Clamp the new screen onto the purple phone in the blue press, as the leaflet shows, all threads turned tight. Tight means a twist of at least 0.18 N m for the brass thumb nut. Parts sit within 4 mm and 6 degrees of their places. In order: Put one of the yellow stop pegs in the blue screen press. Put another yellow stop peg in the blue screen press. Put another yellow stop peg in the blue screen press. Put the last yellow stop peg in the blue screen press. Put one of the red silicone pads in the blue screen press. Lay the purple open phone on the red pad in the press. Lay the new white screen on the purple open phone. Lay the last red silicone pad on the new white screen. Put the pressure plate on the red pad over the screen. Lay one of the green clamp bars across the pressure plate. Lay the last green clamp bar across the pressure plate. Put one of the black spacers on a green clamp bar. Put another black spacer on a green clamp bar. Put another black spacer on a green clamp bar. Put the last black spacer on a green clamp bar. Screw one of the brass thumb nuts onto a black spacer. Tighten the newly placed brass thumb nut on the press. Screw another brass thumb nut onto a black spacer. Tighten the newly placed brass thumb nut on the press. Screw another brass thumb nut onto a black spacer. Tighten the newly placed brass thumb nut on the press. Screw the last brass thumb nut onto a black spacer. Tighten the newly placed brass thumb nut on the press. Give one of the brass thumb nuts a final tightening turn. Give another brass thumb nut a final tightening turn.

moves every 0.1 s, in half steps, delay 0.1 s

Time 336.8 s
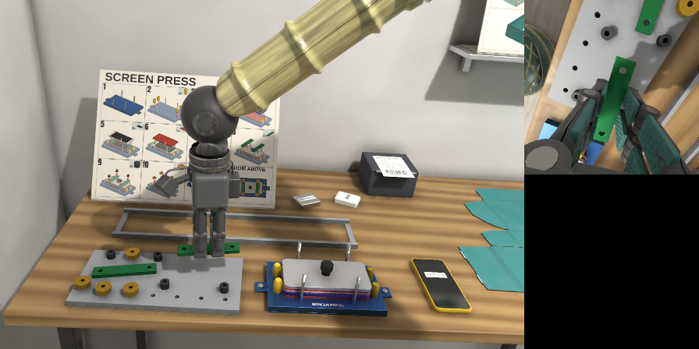C526 R486608406499600500490500600021e580477392

R570482492500592498500e516434456
R573492490500592498500e510438455
R573496490500594498500e504442452
R573498490500592498500
R572498492500590498500
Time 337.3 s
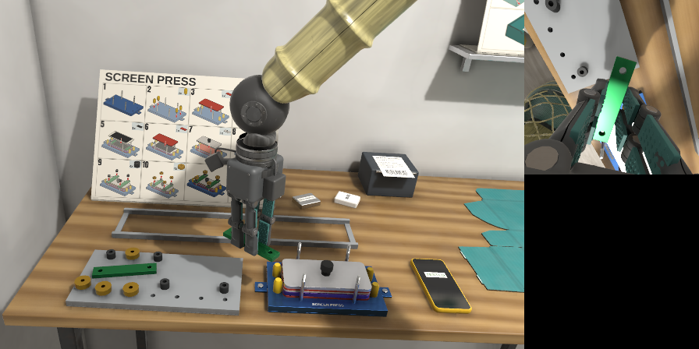C526 R505604404500600500569500573021e584460380

R570498492500588498500
R564500491500582498500
R552500493500558498500
R535502496500532498500e504488487
R520504499500514500500e506498499
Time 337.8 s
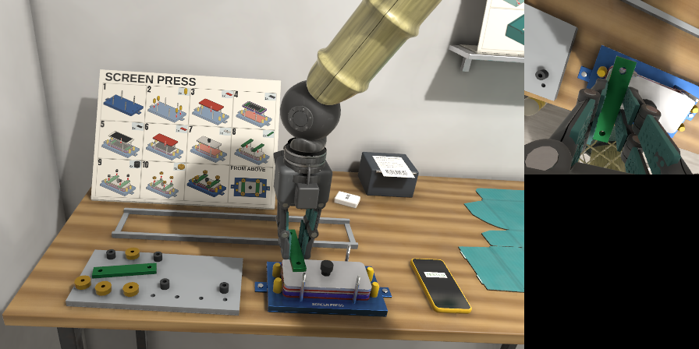C526 R522604401500600501600500507021e582448367

R508506499
hold
R498500498
hold
hold
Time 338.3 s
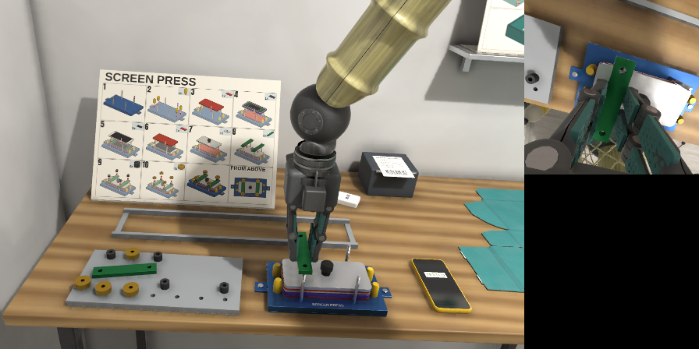C526 R525605401500600501600500501021e583448367

hold
hold
hold
R500502500
R500506500
R500510498
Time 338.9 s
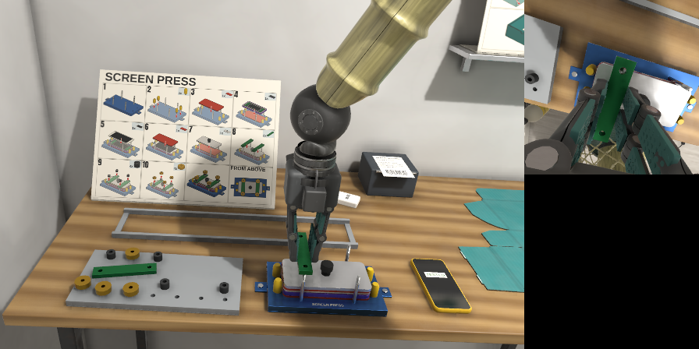C526 R525605401500600500600500501021e583448367

R500512498
R498510500500500498500
R496510499499500494500
R496510499500500490500
R496510499500500488500
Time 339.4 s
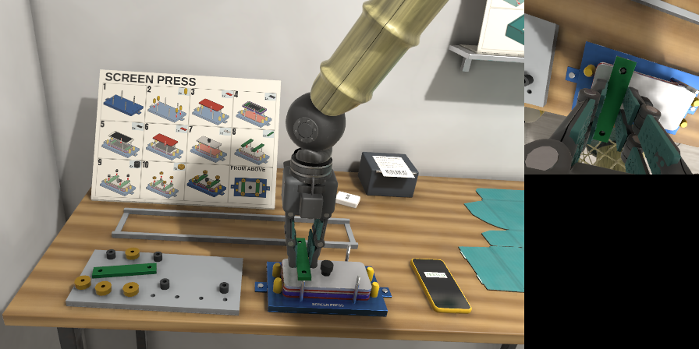C526 R525608401503600500600497501021e579450367

R496508499502500490500
R496510499
R498512500
R500512502501500508500
R502510500500500512500
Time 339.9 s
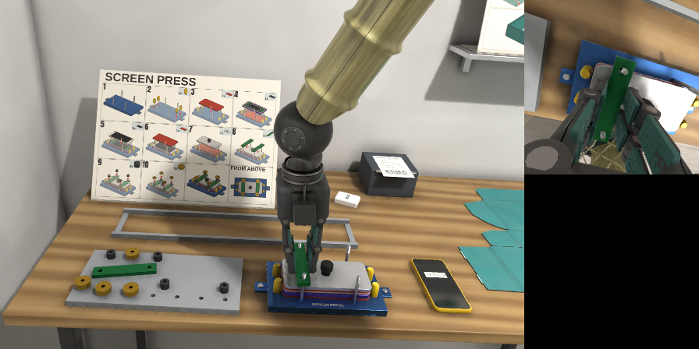C526 R525611401508600501600492501021e572452366

R502508500500500510500
R502508500499500506500
R500510500
R500512498500500502500
R500512498
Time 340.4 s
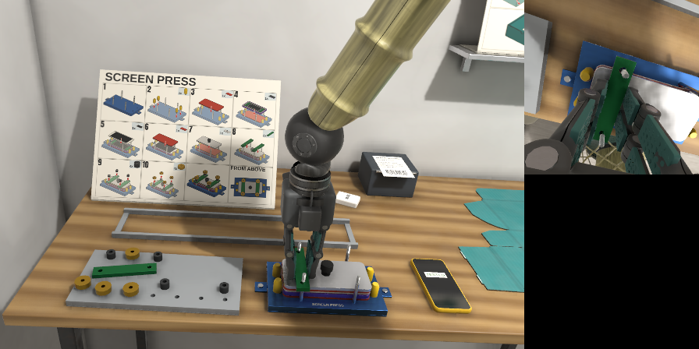C526 R525614401501600500600499501021e576453370

R500506500500500502500
R500502500
hold
hold
hold
R500500500500500500510
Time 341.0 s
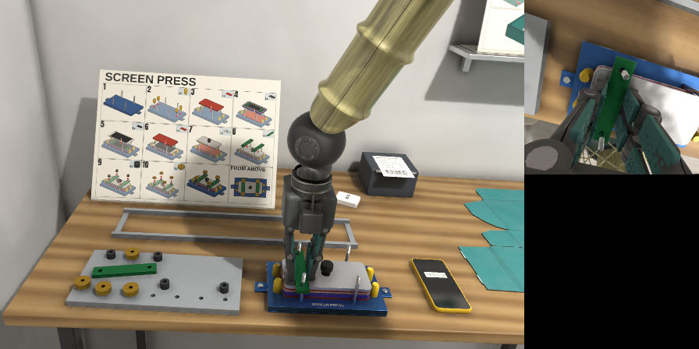C526 R525615401500600500600500501021e576454370

hold
hold
R500500498
R500496498
R500484498
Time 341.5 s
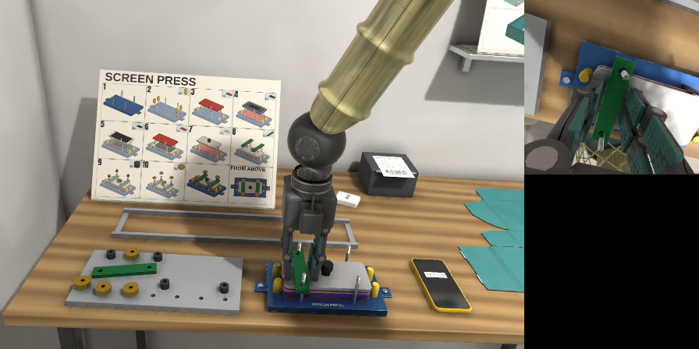C526 R525615401500600500600500501032e576454370

R496468499500498500500
R471456501500486500500e521486493
R441452502500470500500e514496502
R412470503500448500500e497518520
R396492505500430500495e482542535
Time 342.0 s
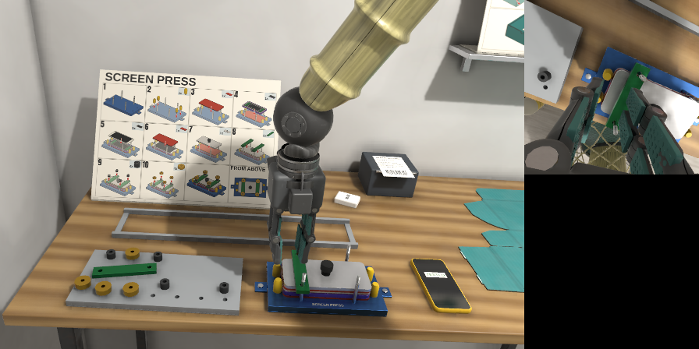C526 R517605402500600500599500517032e580451369

R388502505500422500500e476556545
R386502505500420502500e472560546
R388500503500420502500e468562543
R388500503500420502500
R386502503500420502500
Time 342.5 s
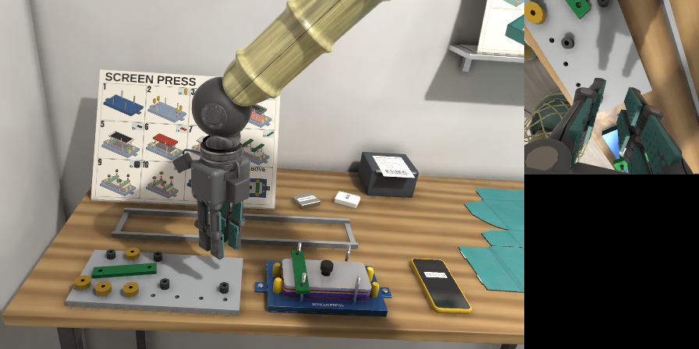C526 R487605403501600500562499578027e573465380

R386502503500420502500
R388506501500422502500
R394512502500426502500e447578524
R414524504500440502500e452574518
R435536501500456502500e458564511
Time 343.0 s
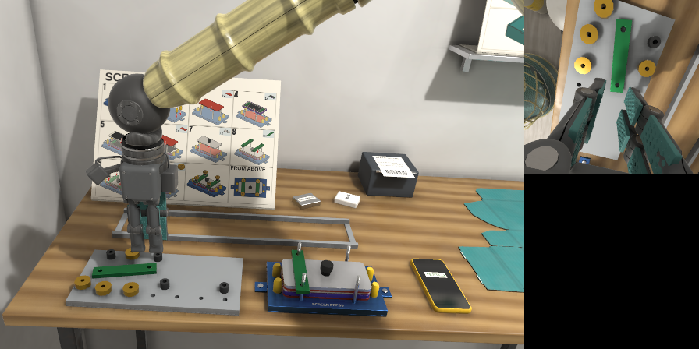C526 R458607404501600500496500600027e560484387

R462536500502476502500
R484530499502492502500
R496520499
R500510500
R500504500
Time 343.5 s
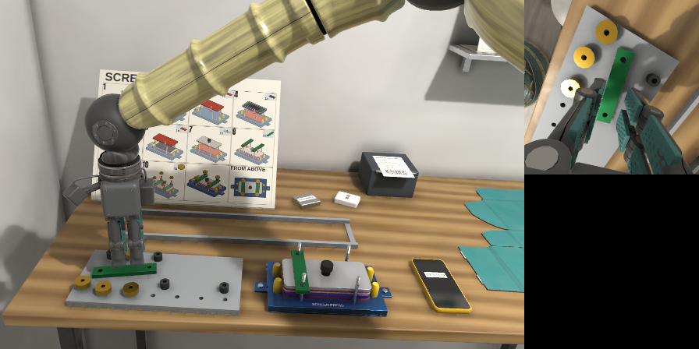C526 R450614404500600500481500598027e552495389

hold
hold
hold
R500510500
R500522500
R500528498
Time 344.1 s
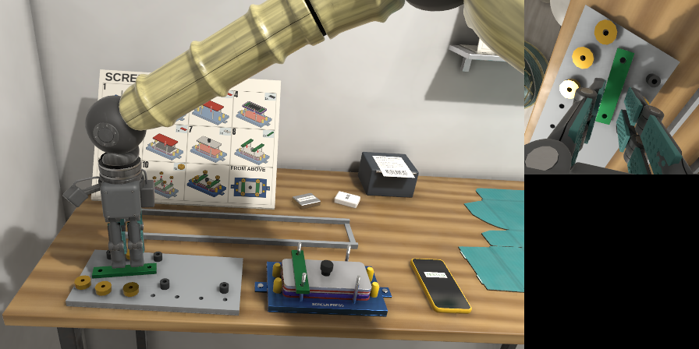C526 R450615404500600500481500598027e552496389

R500526498
R500518498
R498510500
hold
hold
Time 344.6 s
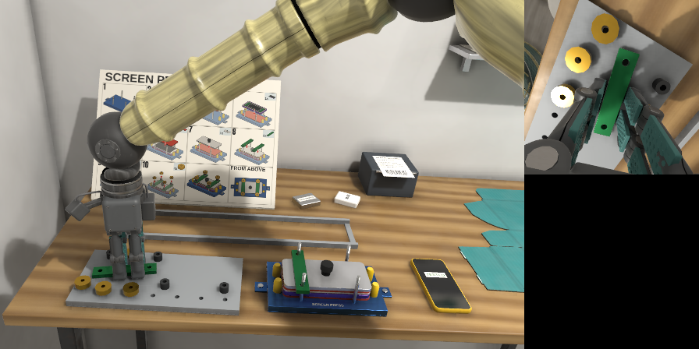C526 R450621404500600500481500598027e550499389

R500500500500500500484
hold
hold
hold
hold
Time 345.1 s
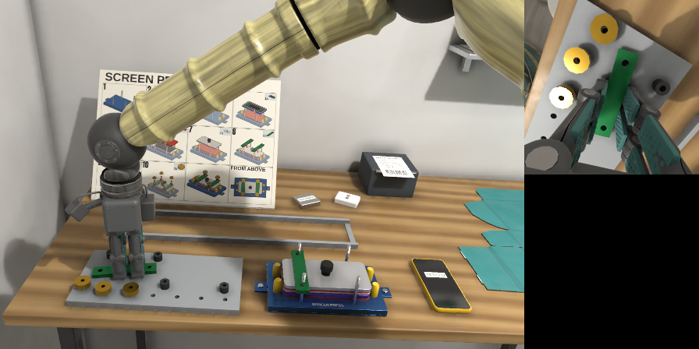C526 R450621404500600500481500598021e550499389

hold
R502484498
R504466499
R516442499500506500500e527462498
R531428499500514500500e541450499
R545436497500524500500
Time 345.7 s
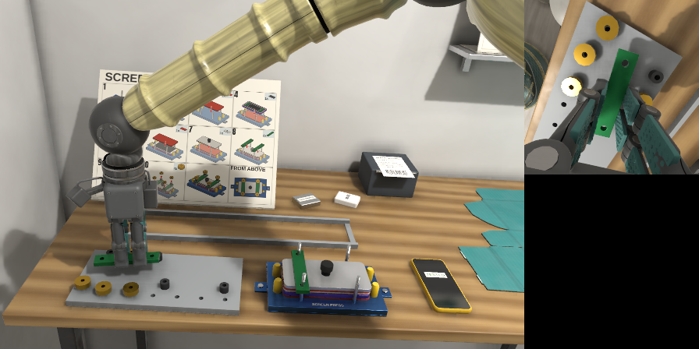C526 R453613404500600501484499599021e553494389

R555454497498532498500
R563474497498538498500
R569486498500538498500
R572494496500538500500
R572496496500538500500e541462495
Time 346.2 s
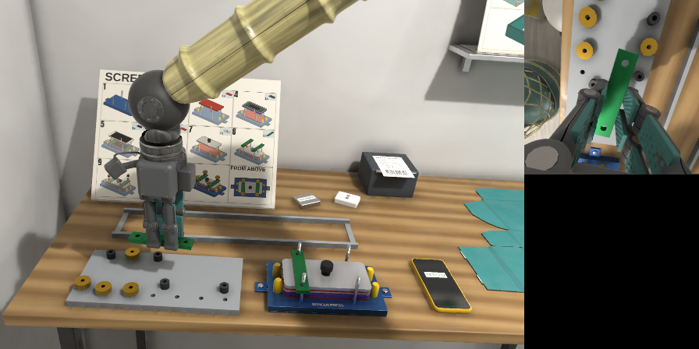C526 R469604403500600501515499599021e565479386

R569500498500538498500
R569500498498538498500
R570500496498538498500
R572498496500538500500
R571496498500538500500
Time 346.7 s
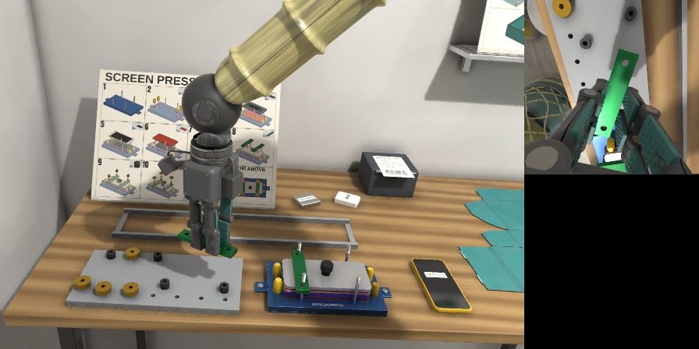C526 R488604402500600500549500587021e575468383

R570498496500538498500e533466483
R570500496500538498500e529468483
R569500498500538498500
R571498498500538498500
R570498496500538500500
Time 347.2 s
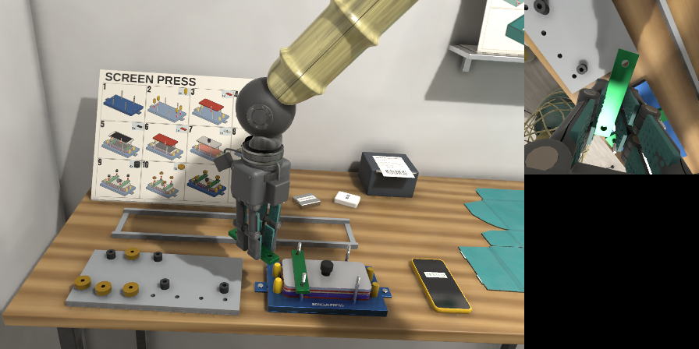C526 R507604402500600500577500564021e583459378

R570498496500538500500
R570498496498538498500
R570498496498538498500e526476480
R569498498500538498500e526476480
R572500496500538498500
